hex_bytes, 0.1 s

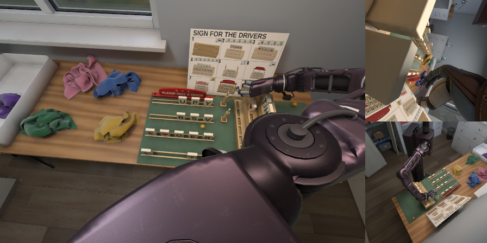R 249 486 398, -48 53 70, -81 3 -58, 26, tips 13 20 104, 20 58 105, 6 58 106, -8 34 55, -18 33 50. Base. Head -32 64. Camera 656, 0 90 44, 100 0 0

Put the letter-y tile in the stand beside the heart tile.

7FD8948D26E29166EEAE2800800800800800800800800800800800800800800800800800800800800
